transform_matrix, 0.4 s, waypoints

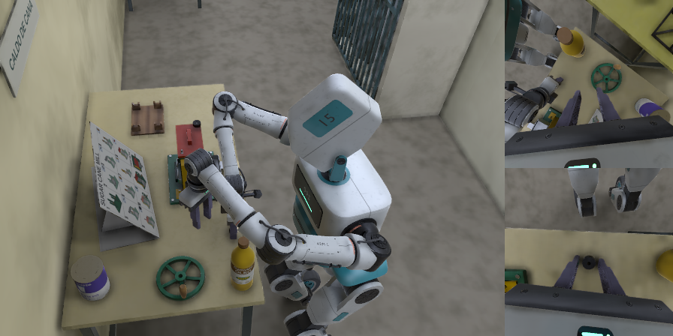R 343 -144 818, 0 0 -100, 26 97 0, 46. L 479 -37 1077, 0 0 -100, 83 55 0, 39. Base. Camera 646 814 2251, -24 -63 -73, -95 31 4
right matrix: -0.965 0.262 -0.003 0.343 0.262 0.965 0.001 -0.144 0.003 0.000 -1.000 0.818; gripper: 0.046
left matrix: -0.554 0.833 0.000 0.479 0.833 0.554 -0.002 -0.037 -0.002 -0.001 -1.000 1.077; gripper: 0.039
base: 0.000 0.000 0.000

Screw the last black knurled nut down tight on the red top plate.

right matrix: -0.965 0.261 -0.002 0.343 0.261 0.965 0.001 -0.144 0.002 0.000 -1.000 0.818; gripper: 0.038
